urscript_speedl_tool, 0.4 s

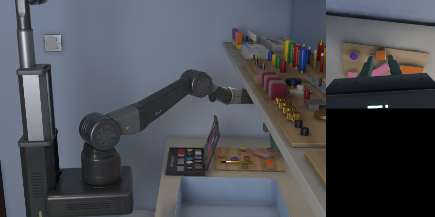R 477 676 1894, 9 100 1, 12 0 -99, 37. Base. Camera 731, 0 25 97, 100 2 0

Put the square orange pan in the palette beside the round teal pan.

speedl(in_tool([-0.007, 0.003, 0.055, 0.00, 0.00, -0.02]), a=5)
rq_move(170)
set_base([0.000, 0.000, 0.000])
